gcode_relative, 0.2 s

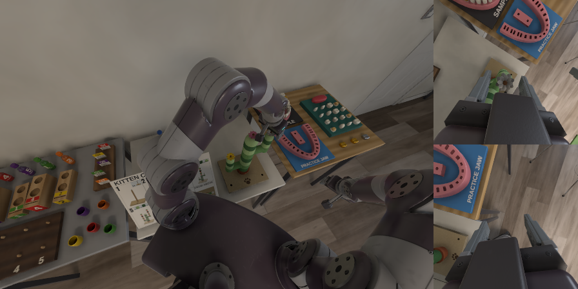R 410 -327 218, 40 -15 -90, -34 -94 1, 78. L 489 -8 345, 35 -16 -92, -41 -91 0, 63. Base. Head 25 57. Camera 6 28 892, 50 23 -84, 42 -91 0

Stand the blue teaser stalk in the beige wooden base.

T2 G91 G1 X-2.1 Y1.0 Z5.9
